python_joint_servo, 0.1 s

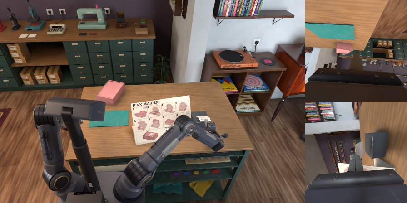R joints 48 46 -33 75 -68 -79 -44, 479 -671 158, 99 2 -14, -14 0 -99, 0. L joints -48 29 -55 125 -23 -20 21, 534 202 186, 81 -5 -59, 6 100 0, 0. Torso joints 560. Base. Camera -539 -232 1249, 75 -5 -66, -6 -100 1
right.servo_j([0.843, 0.808, -0.569, 1.314, -1.189, -1.380, -0.762])
right.gripper.move(0.000)
left.servo_j([-0.836, 0.512, -0.964, 2.186, -0.399, -0.345, 0.364])
left.gripper.move(0.000)
torso.move(0.560)
base.move(0.000, 0.000, 0.000)

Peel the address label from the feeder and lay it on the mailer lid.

right.servo_j([0.775, 0.637, -0.607, 1.414, -1.263, -1.358, -0.697])
left.servo_j([-0.836, 0.512, -0.964, 2.185, -0.399, -0.344, 0.365])
